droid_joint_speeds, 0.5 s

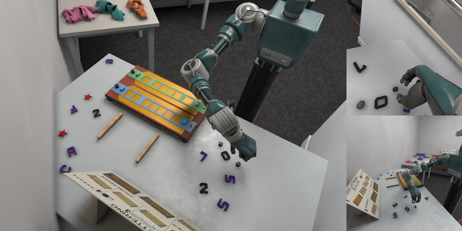R joints 64 15 -56 75 89 -87 -56, 545 70 49, 0 -1 -100, -30 96 -1, 28, tips 15 25 124, 24 68 126, 6 68 125, -10 40 66, -21 39 60. Torso joints 704. Base. Camera 1106 46 886, -54 -27 -79, -52 85 6

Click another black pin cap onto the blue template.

[-0.05, -0.10, -0.05, -0.16, -0.06, 0.07, -0.16, 0.71, 0.000, 0.000, 0.000, 0.000, 0.000, 0.000, 0.000, 0.000, 0.000, 0.000, 0.000, 0.000, 0.000, 0.000, 0.000, 0.000, 0.000, 0.000, 0.000]
